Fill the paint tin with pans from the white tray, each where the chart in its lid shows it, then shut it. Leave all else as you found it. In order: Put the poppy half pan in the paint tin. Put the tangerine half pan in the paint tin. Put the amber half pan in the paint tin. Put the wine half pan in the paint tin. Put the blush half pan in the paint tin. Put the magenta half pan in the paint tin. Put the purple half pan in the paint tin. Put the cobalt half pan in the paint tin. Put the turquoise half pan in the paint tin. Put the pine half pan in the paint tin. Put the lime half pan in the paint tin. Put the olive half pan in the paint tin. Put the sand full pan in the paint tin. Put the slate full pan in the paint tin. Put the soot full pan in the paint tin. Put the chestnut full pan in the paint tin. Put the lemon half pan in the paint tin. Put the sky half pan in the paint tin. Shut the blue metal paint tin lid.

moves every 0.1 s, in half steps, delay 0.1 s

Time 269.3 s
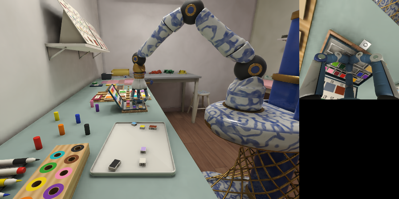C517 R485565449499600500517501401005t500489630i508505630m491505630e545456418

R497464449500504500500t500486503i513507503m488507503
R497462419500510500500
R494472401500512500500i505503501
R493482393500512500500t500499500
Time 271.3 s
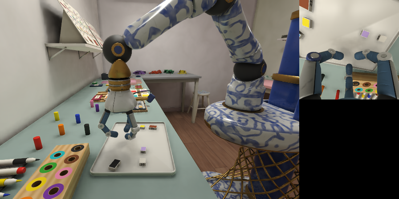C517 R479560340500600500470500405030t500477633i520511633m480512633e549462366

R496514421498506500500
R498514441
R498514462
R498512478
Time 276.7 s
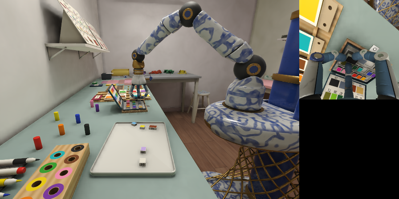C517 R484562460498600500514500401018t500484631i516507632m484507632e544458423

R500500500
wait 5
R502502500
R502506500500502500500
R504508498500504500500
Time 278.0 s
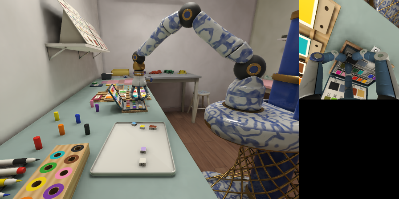C517 R484564460498600500512500401018t500484631i516507632m484507632e544459424

hold
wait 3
Rt500499500i495500498m505500498
Rt500497501i498501499m502501499
Rt500495502i501503500m499503500
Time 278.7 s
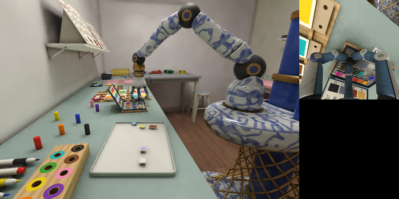C517 R484565460498600500512500401019t500484631i516507632m484507632e543459424

Ri502504501m498503501
Rt500497501i503504500m498503500
hold
R500496498i501501500m499501500
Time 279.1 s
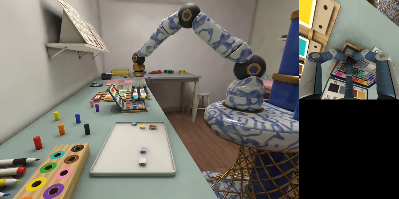C517 R484565460498600500512500401026t500479632i518511632m482510632e543459424

R501490494
R501488492t500506500i496498500m504498500
R499492490t500505500i496497500
R499496492t500505500i496497500m504497500
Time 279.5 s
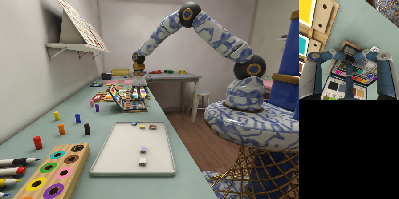C517 R484563459498600500512500401023t500481632i517511632m483510632e544458423

Rt500504500i496497500m504497500
Ri496498500m504497500
R500500500t500503500i496498500m504498500
Rt500504500i496498500m504498500
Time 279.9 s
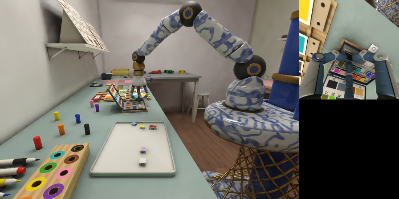C517 R484563458498600500512500401012t500486633i512507632m488507632e544458422

R500502500t500500499i499499499m501499499
Rt500503498i496498497m504498497
R500502500t500499500i499500500m501500500
R500502500t500502500i497498499m503499499
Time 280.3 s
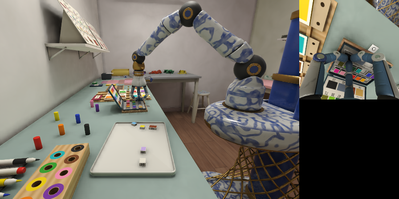C517 R484563458498600500512500401005t500489631i509505631m491505631e544458422

R500504500t500503499i497498498m503498498
R500508500i497498498m503498498
R500516500t500499501i501501501m499500501
R500520500t500500501i499500500m501499500
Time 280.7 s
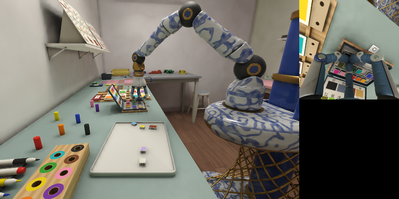C517 R484565458498600500512500401001t500491631i508504630m493504630e544459423

R502526498t500501500i497499500m502499500
R502528498
hold
hold
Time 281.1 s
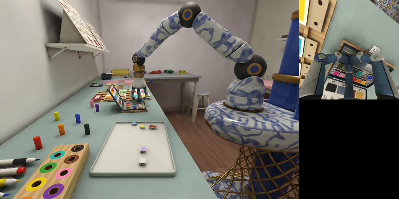C517 R484566458498600501512501401000t500492629i507504629m494503629e543459423

R500508500i498499501
R500492496500504500500t500497502i502501502m498501502
R506474479500518500500t500490503i508505503m491505503
R510462459500530500500t500486504i512507503m487508503
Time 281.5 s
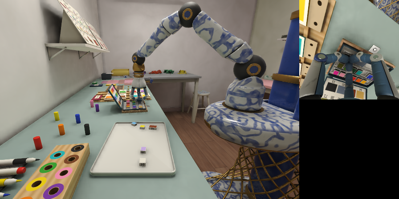C517 R485563456498600501507501400005t500488631i509505631m492505631e545457421

R514466447500536500500t500489502i511507502
R514478441500536500500t500494500
R514486441498538498500
R514490443498538498500
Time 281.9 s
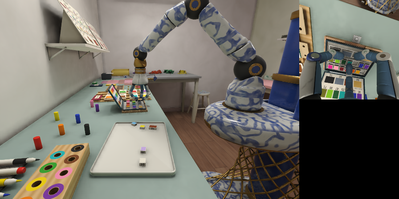C517 R488558444498600501481500402029t500478633i519511633m481511633e549451413

R514494447500538498500
R514494447500536500500e513486457
R514496447498536500500
R514496447498536500500
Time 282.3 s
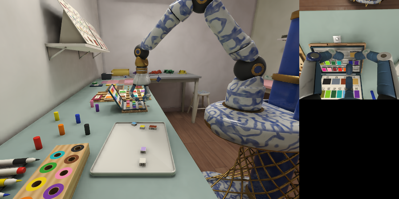C517 R491557432498600500452499412029t500477632i520512633m480511633e551448404

R513498449500538498500
R513498451500538498500
R513498451500536500500
R513500451498536500500
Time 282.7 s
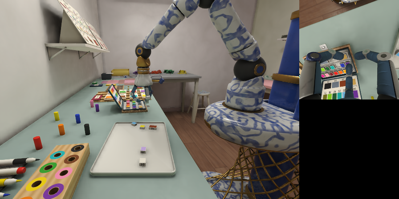C517 R494557421498600501431499428029t500477632i520512633m480511633e554446398

R513500451498538500500
R511500451500538500500
R511500451500536500500
R513502451500536498500
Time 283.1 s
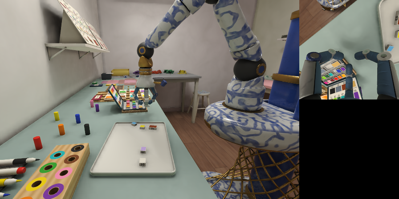C517 R496557412498600501415499447029t500477632i520512633m480511633e557444392

R513502449498536498500
R513502449498538500500
R514504447500538500500
R514504447500538500500
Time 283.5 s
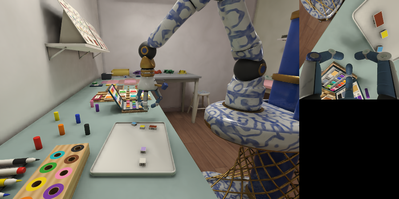C517 R499558400499600501403499474029t500477632i520512633m480511633e560444386

R514504445500536500500
R514504443500536500500e514502461
R516508441498536500500
R517510437498536500500
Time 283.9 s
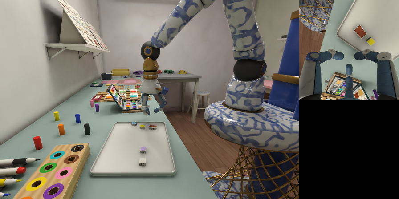C517 R502559388499600500400499501029t500477632i520512633m480511633e563444378

R516512439500534500500
R514514441500528500500
R513516455500516500500
R507514471
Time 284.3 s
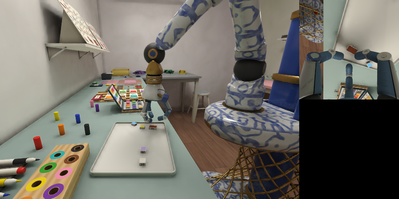C517 R505562378499600500401499517029t500477632i520512633m480511633e565445372

R504512484
R503508494
hold
R500500500
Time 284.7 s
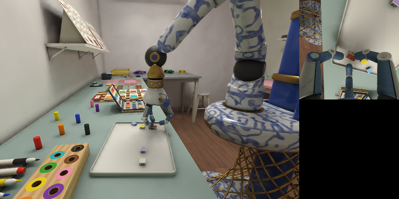C517 R505564376499600500401499517029t500477632i520512633m480511633e565446371

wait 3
R502508502500502500500
R504514504500504500500
R504516502
R502512500t500504500i497498500m503498500
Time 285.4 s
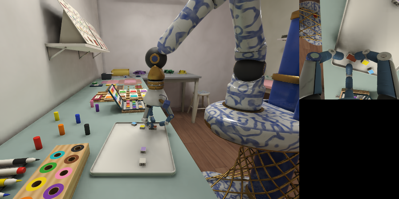C517 R506565376499600500402499519029t500477632i520512633m480511633e564447370

R500508500t500506500i495497500m505497500
R500504500
Rt500504500i495497500m504497500
R500500500t500499500i498499499m502499499
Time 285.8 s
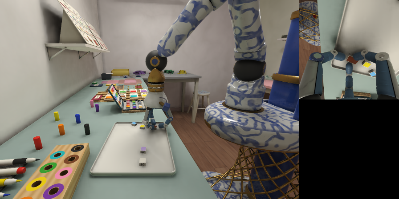C517 R506567376499600500402499519020t500483632i516509633m484509633e563447370

Rt500500499i496498497m505498497
Rt500501498i495498496m505498496
hold
R500500500t500501499
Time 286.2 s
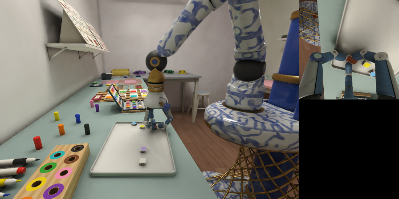C517 R506567376499600500402499519018t500484631i516508633m484507633e563447370

hold
hold
R500484502500498500500
R497470508500494500500
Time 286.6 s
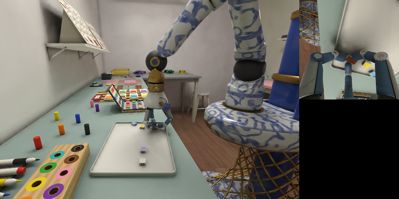C517 R506566376499600500402499518018t500484631i516507633m484507632e564447370

R494464521500482500500
R488468537500470500500
R487474545500464500500
R487480547500462500500
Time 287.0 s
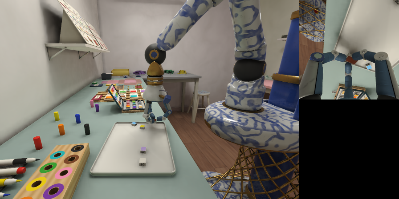C517 R504559383499600500400499500018t500484631i516507633m484507632e565443376

R487486547500462500500
R487490545500462498500e490500521
R487492543500464498500
R488492541500464500500
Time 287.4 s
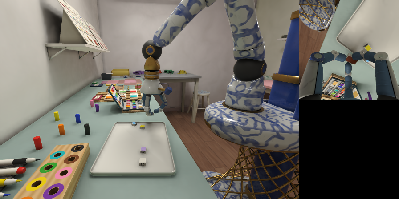C517 R501557392500600500404500473018t500484631i516507633m484507632e563443382

R488492541500464500500
R490494541502462500500
R490496541502462500500
R490496539500462502500
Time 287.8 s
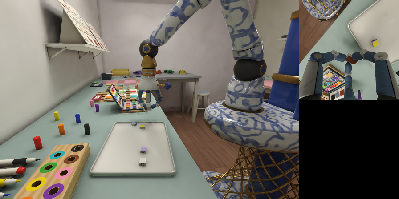C517 R499556400499600500413500451018t500484631i516507633m484507632e561443387

R488496539500464500500
R488496539500464500500
R488498539500464500500
R490498539500462500500
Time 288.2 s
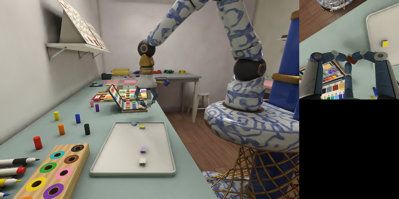C517 R496555408499600500429499430018t500484631i516507633m484507632e559443392

R490500539502462500500
R488500539502464502500
R488500541500464502500
R488500541500464500500
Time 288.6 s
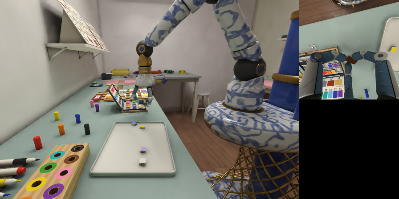C517 R494555416499600501450500413018t500484631i516507633m484507632e557444398

R487500543500462500500
R489502543500462500500
R489504545500464500500e486510521
R487504545500464502500
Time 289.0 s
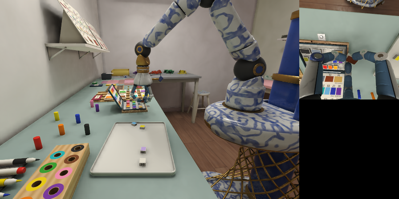C517 R492556425499600500475500403018t500484631i516507633m484507632e554446403

R485506547502462502500
R487510549502462500500
R487516549500464500500
R487518549500468500500
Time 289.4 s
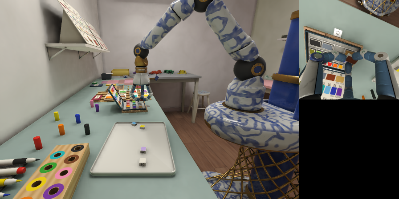C517 R488558436499600500505500400018t500484631i516507633m484507632e550449410

R490518537500480502500
R493520523
R497516510
R498510504
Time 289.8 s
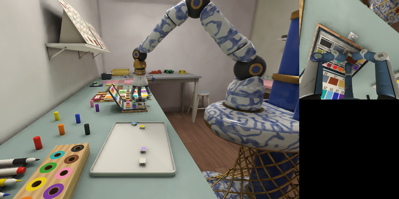C517 R487561442498600500514500401018t500484631i516507633m484507632e547452414

hold
hold
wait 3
R500502500
R500508500500498500500
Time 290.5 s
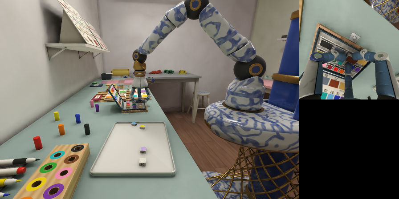C517 R486562442498600500514500401018t500484631i516507633m484507632e547453414

R500510500500496500500
R500510500
R500508500
R500508500
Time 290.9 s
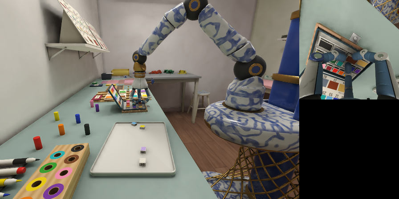C517 R486564442498600500516500401018t500484631i516507633m484507632e546453414

R500506500
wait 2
Rm505500498
Rt500498501i498501499m502501499
Rt500496502i501502500m500503500
Rt500495502i502503500m498504500
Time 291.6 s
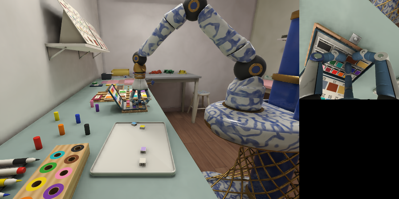C517 R486565442498600500516500401019t500483631i516508632m484507632e546454414

R500500500m498504501
Rt500496502
R500498500
R500492496t500497502
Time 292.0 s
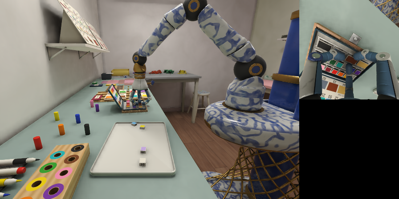C517 R486565442498600500516501401025t500480632i518510632m482511633e546454414

R501490492t500505501i496498500m504497500
R501492490t500506500
R501496492t500506499i496498500m505497500
Rt500505499i496498500m505497500
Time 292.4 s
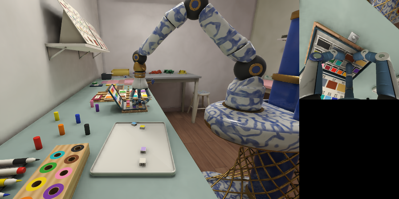C517 R487563441498600500516500401018t500483633i515509632m485509633e547453413

Rt500504500i496498500m505497500
Rt500504500i496498500m505497500
R500500498t500501500i498499500m501499499
R500502498t500502498i497498498m504498497
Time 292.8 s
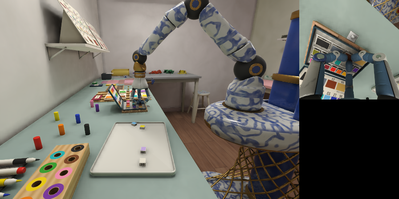C517 R487563440498600500516500401008t500488633i511506633m490505633e547453413

Rt500501500i499499500m501500500
R500502500t500501499i498499499m502499499
R500502502t500502499i497498498m503498498
R500504500t500503498i496498497m504497497
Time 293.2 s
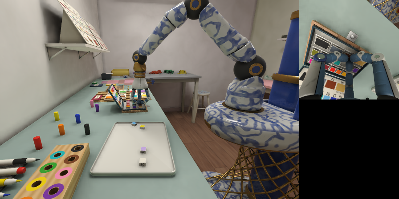C517 R487564440498600500516500401004t500489632i509505631m492504631e547453413

R500508500t500499501i500500501m499500501
R500514500t500501500i499499500m501500500
R500520500t500501500i497499499m503499499
R500528500
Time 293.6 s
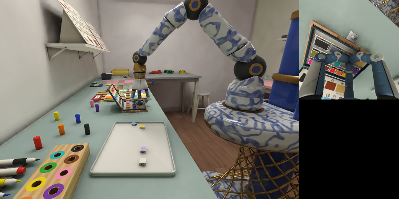C517 R486565440498600500516501401001t500491630i508504630m493503630e546453414

R500530500
Rm502499500
hold
hold
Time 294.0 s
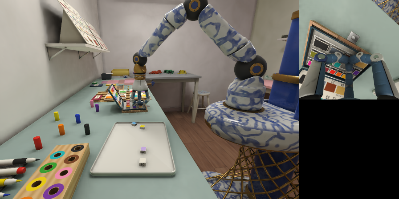C517 R486566441497600501516501401000t500492629i507504628m494503628e546454414

R500508498498504498500t500500502i500500502m501500501
R500490496498510498500t500495503i504502503m496503503
R502474484498522498500t500490504i510506504m490506504
R505464470500532500500t500488502i511506503m488507502
R506468460500538500500
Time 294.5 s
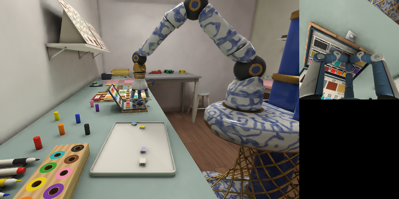C517 R487561437498600500502500400016t500483632i514508632m487508632e548451411

R507478454500538498500e510486459
R505486452500538498500
R505490452500540500500i501501500
R507492456498540500500
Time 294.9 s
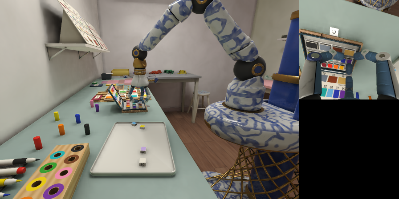C517 R488558429499600501477500403026t500479632i518510633m482511632e551449403

R505494456498538500500
R505498456500538500500
R505498456500538500500
R506498458500538498500
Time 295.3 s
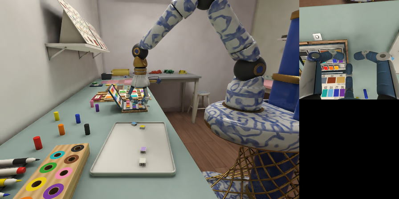C517 R489557420498600501451500413027t500478632i518511633m481511632e552447397

R506498458498538498500
R506498458500540500500
R504498458500540500500
R504500460500538500500
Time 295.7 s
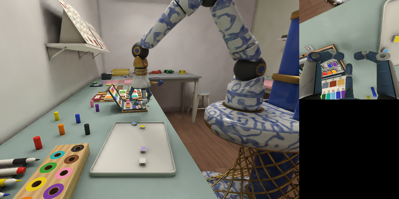C517 R490557411499600501428500430027t500478632i519511633m481511632e554447391

R504502460498538500500
R506502458498538500500
R507502456500538500500e508502465
R505502456500538500500
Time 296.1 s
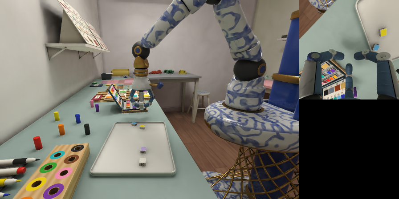C517 R492557401499600500410499456027t500478632i519511633m481511632e556447385

R505502456500538500500
R507504456500538500500
R507506454500540500500
R507508452498538500500
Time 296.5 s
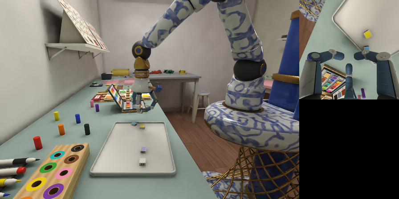C517 R493558392499600500402499482027t500478632i519511633m481511632e557448379

R507510450498538500500
R507512449500538500500
R506514446500536500500
R505516456500524500500
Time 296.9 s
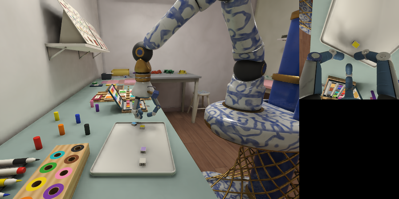C517 R494560382499600500400499506027t500478632i519511633m481511632e559449372

R505516472
R504512484
R501510494498500500500
hold
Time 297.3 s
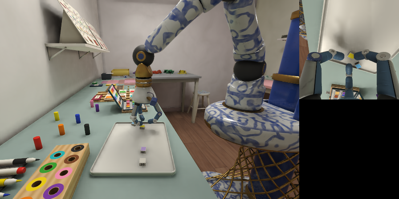C517 R495563377499600500401499514027t500478632i519511633m481511632e559451369

R500502500
hold
hold
hold
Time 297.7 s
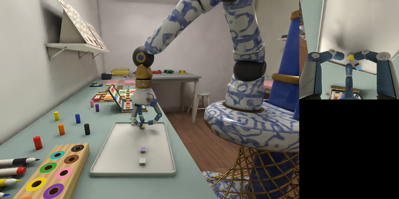C517 R495564377499600500401499514027t500478632i519511633m481511632e558451370

R502506502
R504512502500498500500
R504514502
R502512500t500503500i497498500m502499500
R500508500t500505500i496497500m504498500
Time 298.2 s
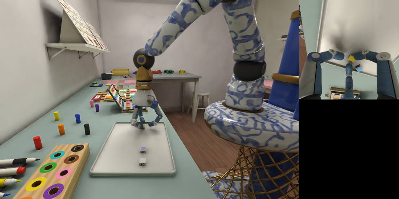C517 R495566377499600500401500513026t500479632i518511633m482511632e557452369

R498504500t500505500i496497500
Rt500504500i495497499m504498500
R500500500t500504500i496498500m504498500
Rt500499500i498500499m501500500
